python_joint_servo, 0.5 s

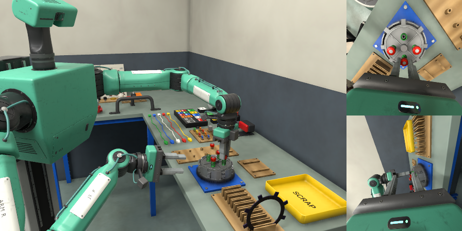R joints 33 31 -62 130 -14 -57 146, 535 5 147, 85 50 -16, -14 -8 -99, 40. L joints 89 34 -93 85 90 -86 -155, 667 184 107, 0 0 -100, 43 90 0, 21. Torso joints 637. Base. Camera 714 -750 585, -25 91 -33, 97 26 0
right.servo_j([0.583, 0.537, -1.088, 2.275, -0.252, -0.987, 2.548])
right.gripper.move(0.040)
left.servo_j([1.560, 0.591, -1.629, 1.475, 1.566, -1.506, -2.704])
left.gripper.move(0.021)
torso.move(0.637)
base.move(0.000, 0.000, 0.000)

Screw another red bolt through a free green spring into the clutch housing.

left.servo_j([1.553, 0.592, -1.619, 1.476, 1.563, -1.512, -2.489])
left.gripper.move(0.036)
